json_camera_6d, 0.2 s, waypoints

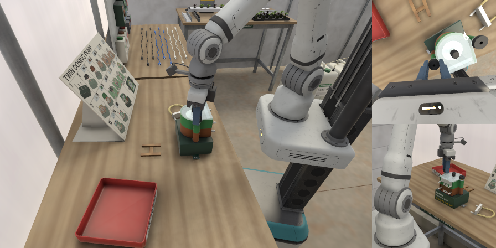R 36 -19 670, -4 76 64, 26 -61 75, 26. Base. Camera 575, 3 -77 -64
{"arm": {"position": [0.036, -0.019, 0.670], "rotation": [-0.965, -0.196, 0.174, 0.259, -0.614, 0.745], "gripper": 0.026}, "base": [0.000, 0.000, 0.000]}

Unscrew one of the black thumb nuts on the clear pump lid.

{"arm": {"position": [0.037, -0.018, 0.670], "rotation": [-0.965, 0.140, -0.220, -0.258, -0.633, 0.730], "gripper": 0.017}, "base": [0.000, 0.000, 0.000]}
